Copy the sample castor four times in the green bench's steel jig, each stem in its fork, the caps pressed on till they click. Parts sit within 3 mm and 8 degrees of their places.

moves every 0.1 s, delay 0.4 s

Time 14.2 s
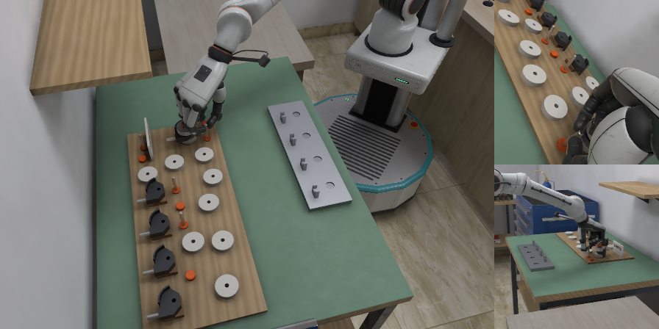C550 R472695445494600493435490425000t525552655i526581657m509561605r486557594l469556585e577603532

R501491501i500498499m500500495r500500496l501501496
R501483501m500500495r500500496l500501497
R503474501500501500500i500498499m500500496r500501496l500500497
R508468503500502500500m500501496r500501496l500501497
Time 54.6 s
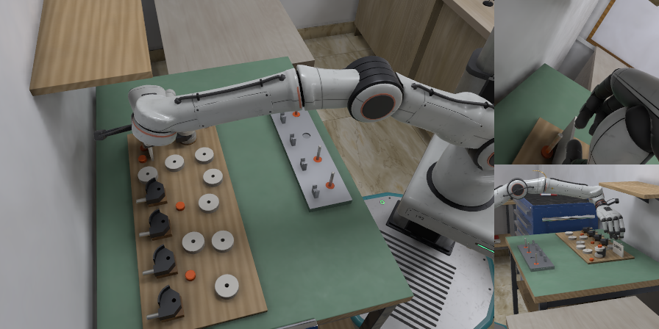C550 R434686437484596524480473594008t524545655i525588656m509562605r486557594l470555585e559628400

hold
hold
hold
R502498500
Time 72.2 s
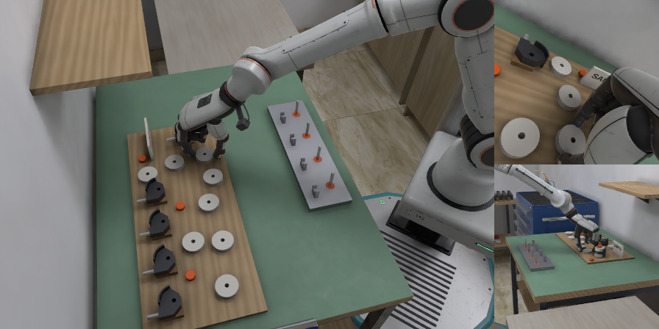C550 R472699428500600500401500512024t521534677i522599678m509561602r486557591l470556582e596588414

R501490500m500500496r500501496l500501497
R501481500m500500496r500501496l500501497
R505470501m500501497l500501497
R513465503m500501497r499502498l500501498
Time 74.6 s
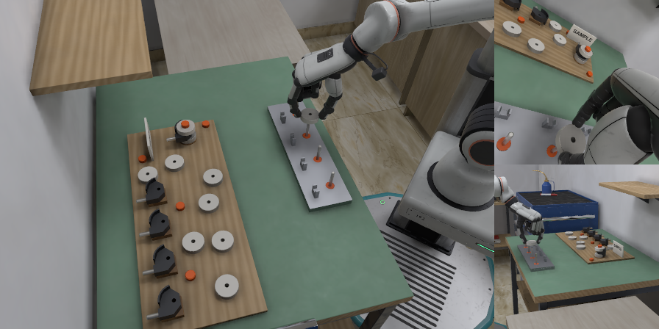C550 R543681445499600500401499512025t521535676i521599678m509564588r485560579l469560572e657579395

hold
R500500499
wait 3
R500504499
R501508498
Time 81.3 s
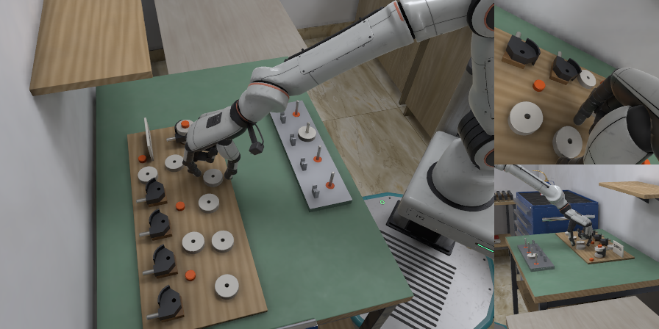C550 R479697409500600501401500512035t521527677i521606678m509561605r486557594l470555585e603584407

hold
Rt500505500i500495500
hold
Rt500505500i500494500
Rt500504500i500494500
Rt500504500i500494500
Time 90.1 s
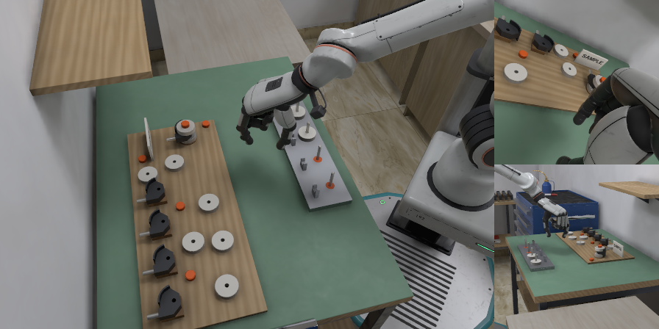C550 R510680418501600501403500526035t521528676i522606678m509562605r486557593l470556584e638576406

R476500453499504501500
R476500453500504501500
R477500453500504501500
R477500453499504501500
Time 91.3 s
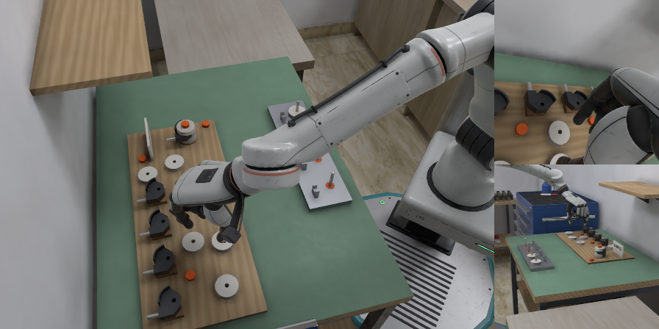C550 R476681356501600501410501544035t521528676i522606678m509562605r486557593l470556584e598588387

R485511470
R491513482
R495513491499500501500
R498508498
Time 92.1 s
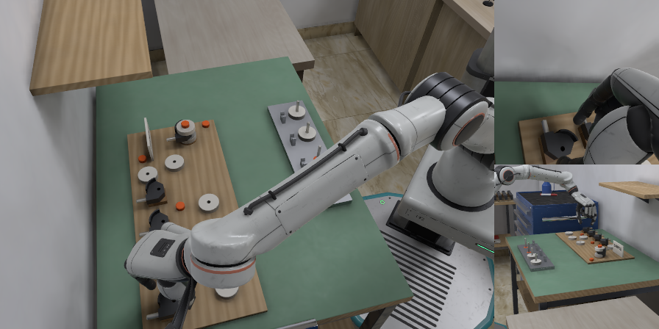C550 R461686327501600501413500550035t521528676i522606678m509562605r486557593l470556584e579611369

hold
R502498500
R502498501
R501498501
hold
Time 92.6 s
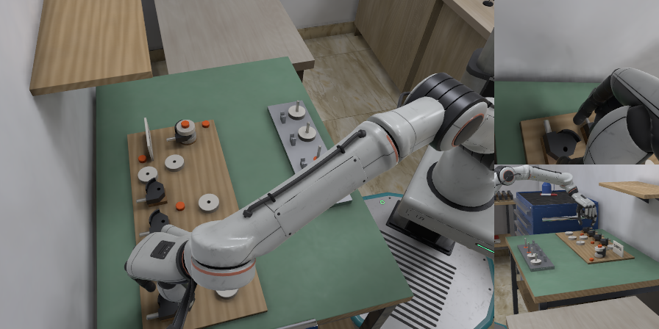C550 R461688327500600500413500550035t521528676i522606678m509562605r486557593l470556584e579611369

hold
hold
R501503500500502500500
R500508500500503500500
R501513500500502500500
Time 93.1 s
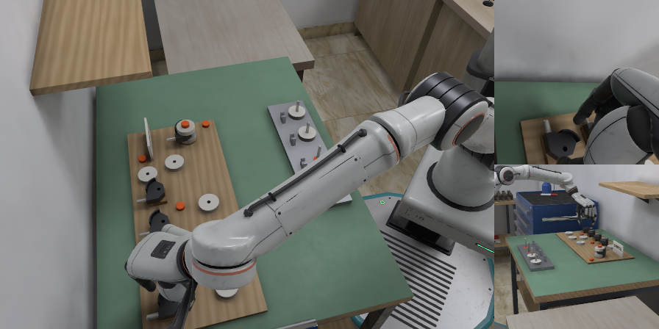C550 R461687327500600500413500550035t521528676i522606678m509562605r486557593l470556584e579611369

R501513500
R501512500
R501509500
hold
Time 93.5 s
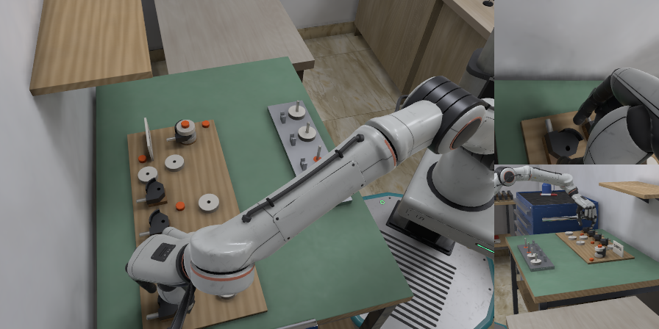C550 R460690327500600500415500552035t521528676i522606678m509562605r486557593l470556584e578612368

hold
R501498501
hold
hold
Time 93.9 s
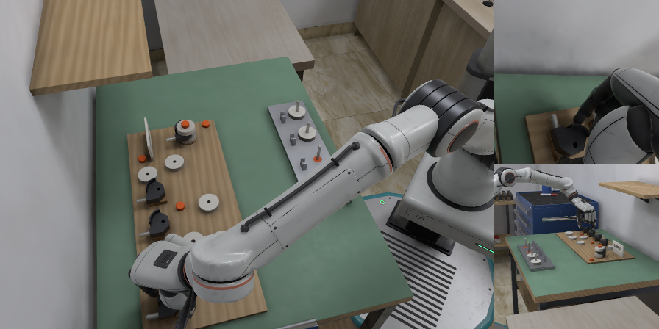C550 R461695327500600500415500552035t521528676i522606678m509562605r486557593l470556584e578613368

hold
Rt500505500i500494500
hold
Rt500504500i500494500
Rt500503500i500494499
Rt500503500i500494499
Rt500499500i500499500
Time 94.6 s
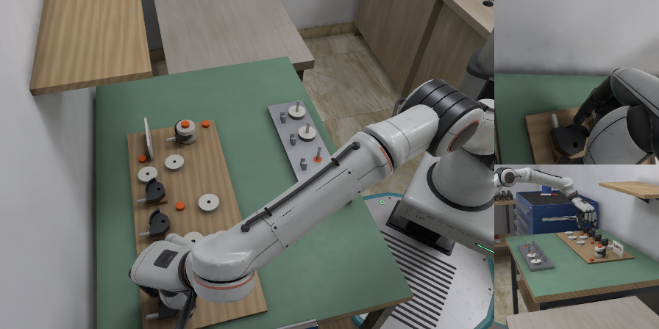C550 R461695327500600500415500552033t521529676i522604678m509562605r486557593l470556584e578613368

Rt501506499i501494499m500500498r500500499l500500499
Rt501513497i501487497m500499495r500500496l501500496
Rt502519496i502482495
Ri502483496m500500495r500500496l501501496
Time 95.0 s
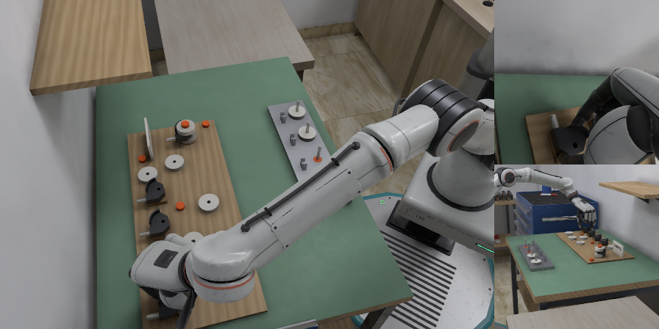C550 R461695327500600500415500552026t521533677i522598678m509562605r486557593l470556584e578613368

Rt501518496i502482496m500500495r500500496l501501496
R501498500m500500496r500500496
R501490500m500500496r500501496l500501497
R501481501m500500496r500501496l500501497
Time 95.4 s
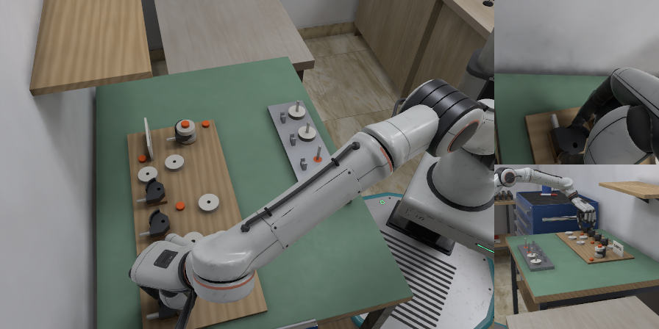C550 R461695327500600500415500552023t522534676i522596678m509561601r486557590l470556581e578613368

R503470505m500500496r499501496l500501497
R507464511m500501496r499501497l500501497
R515464523
R523471534m500502498r500502498l500501498
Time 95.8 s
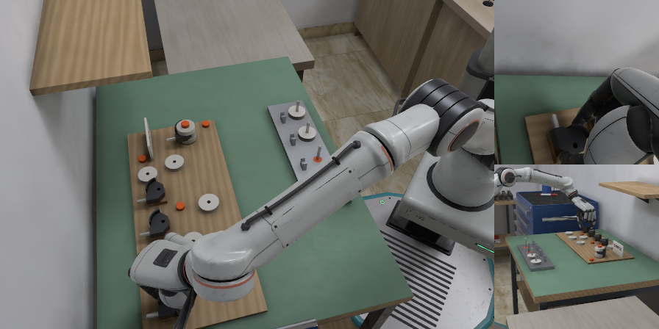C550 R461693327500600500415500552023t521535676i521596678m510562595r486557585l470557576e578613368

R528483541
R530493544
R530498546r499502499
R530499546
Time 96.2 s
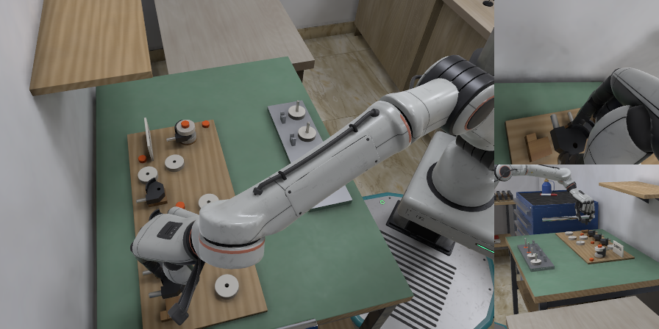C550 R465679334500600500415500552024t521535676i521596678m510563590r486558581l469559573e583605372

R531499547
R531499546
R531498546
R531498546
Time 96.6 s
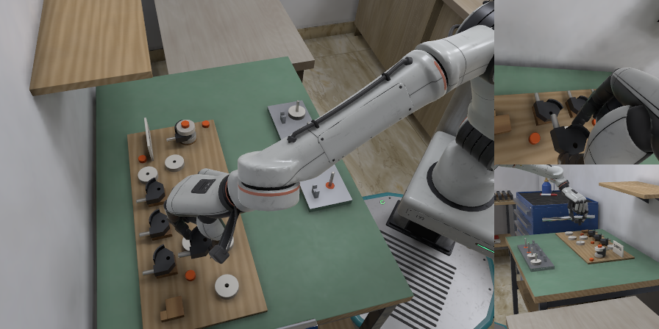C550 R478676353499600500415500552024t521535676i521596678m510564589r486561579l469559572e597590384

R530498545500500499500
R530499545
R530499545
R530499546
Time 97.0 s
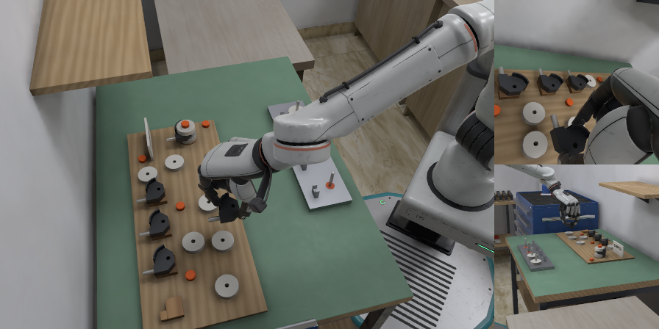C550 R492676373499600500415500552024t521535676i521596678m510564589r485561579l469559572e612581395

R530499546
R530499545
R530499545
R530499546
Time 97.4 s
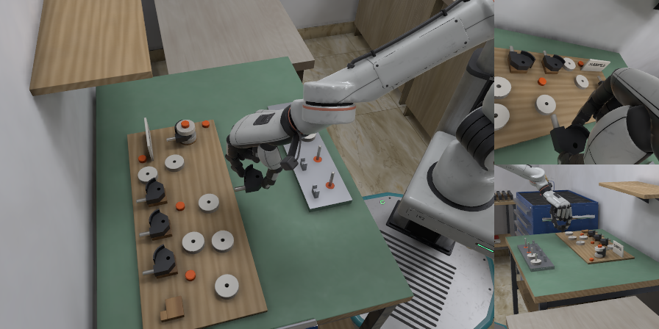C550 R505676392500600499415500552024t521535676i521596678m510564589r485561579l469559572e628577403

R529499546
R529499546
R529499544
R528500543
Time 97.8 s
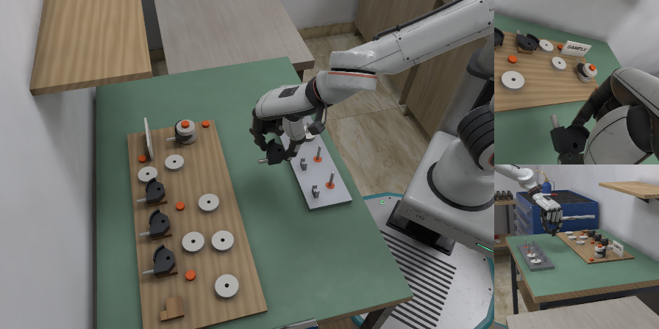C550 R519676412500600499415500552024t521535676i521596678m510564589r485561579l469559572e645576407

R526502539t500518496
R521505532
R514509521
R508511513
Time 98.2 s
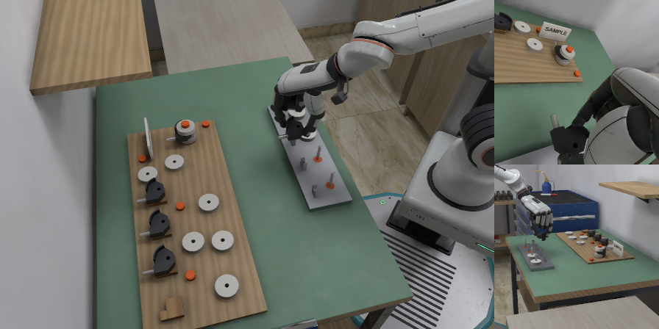C550 R532676432500600499414500552024t521535676i521596678m510564589r485561579l469559572e658578403

R503508505
hold
R500499500501500500500
R500499500
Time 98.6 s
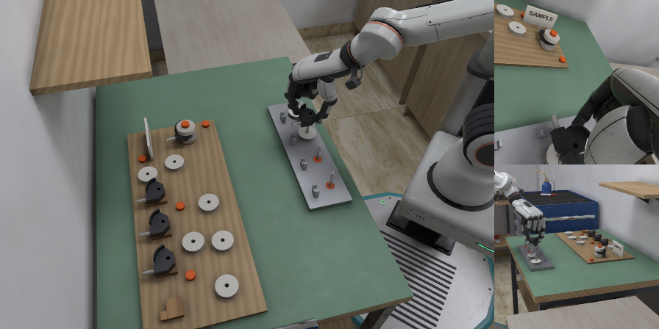C550 R540679443500600499415500552024t520535676i521596678m510564589r485561579l469559572e662579398

R500501500
R499505500500499500500
R499509501
R499509502
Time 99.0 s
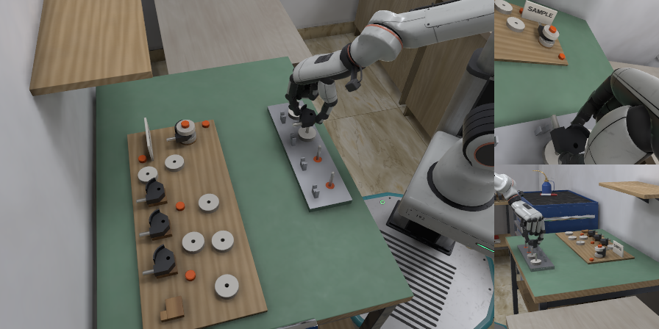C550 R541681445500600500414500552024t520535676i521596678m510564589r485561579l469559572e661579398

R499506503
R499504501
R500504500
hold
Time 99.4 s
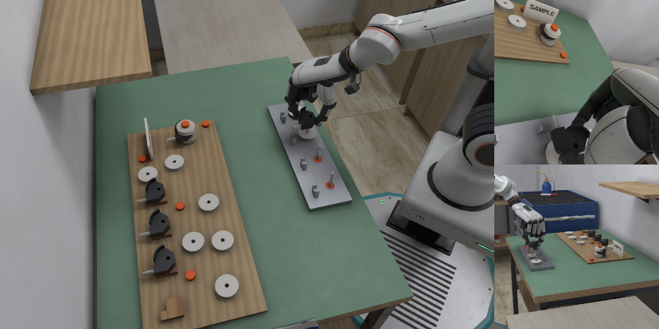C550 R540683445500600500414500551024t520535676i521596678m510564589r485561579l469559572e660579398

hold
hold
R500499499
R500495499
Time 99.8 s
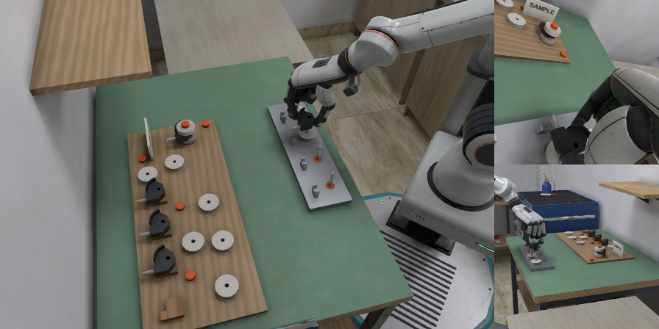C550 R540684446500600500414500551024t520535676i521596678m510564589r485561579l469559572e659579398

R500495499
hold
R500500500
R500502500
R500503500
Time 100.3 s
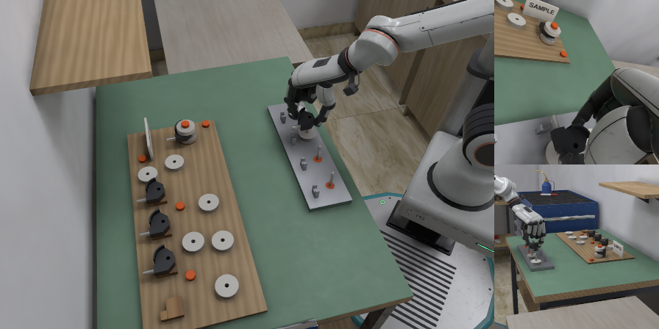C550 R540684445500600500414500551024t520535676i521596678m510564589r485561579l469559572e659579398

R500503499
R500503499
R500504500
hold
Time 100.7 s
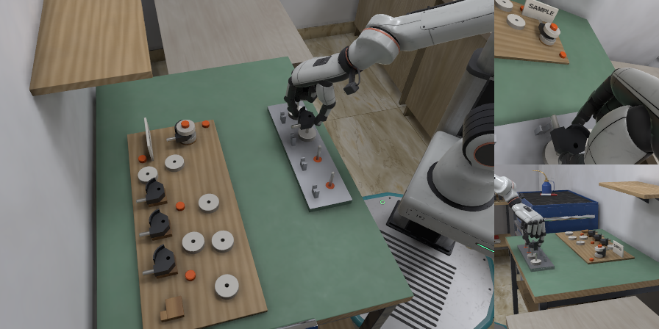C550 R540683446500600500414500551024t520535676i521596678m510564589r485561579l469559572e659579398

hold
R501500499
R501496499
R500492500
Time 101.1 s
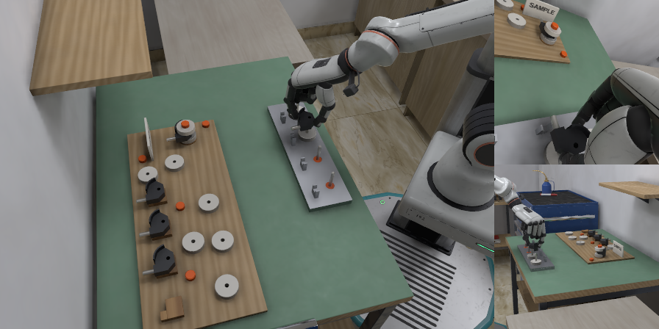C550 R540684445500600500414500551024t520535676i521596678m510564589r485561579l469559572e659579398

R499489500
hold
R500498499
hold
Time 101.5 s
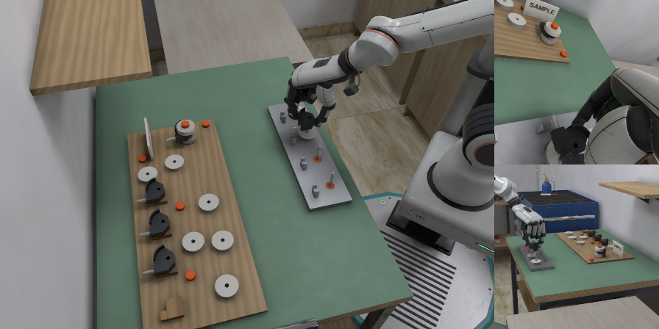C550 R540684445500600500414500551024t520535676i521596678m510564589r485561579l469559572e659579398

hold
hold
hold
R500500500
R499501500
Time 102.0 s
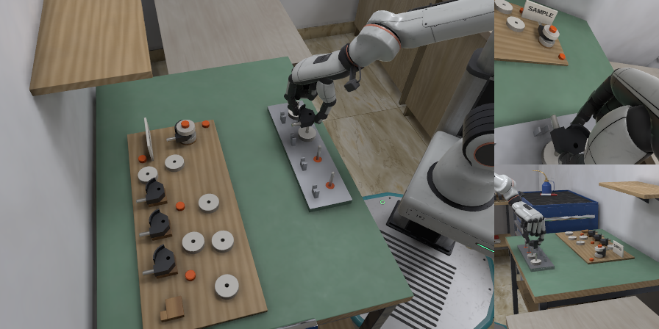C550 R540681445500600500414500551024t520535676i521596678m510564589r485561579l469559572e660579398

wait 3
R500503500
R500506500500499500500
R500506499
R500503499
R500502500
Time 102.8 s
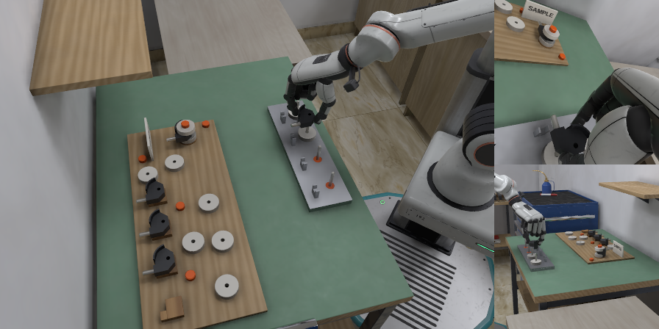C550 R540682445500600500414500551024t520535676i521596678m510564589r485561579l469559572e660579398

R500503500
R500504500
R500504499
hold
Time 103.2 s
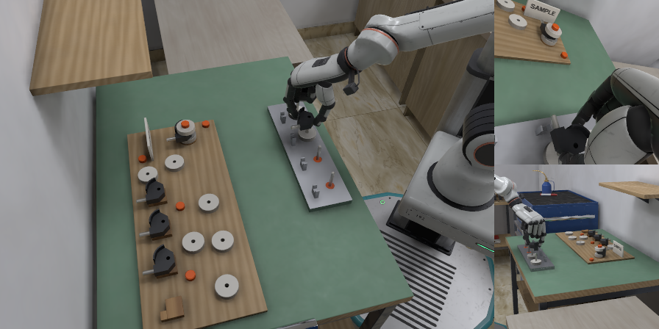C550 R540684445500600500414500550024t520535676i521596678m510564589r485561579l469559572e659579398

hold
hold
R500504500
R500509500
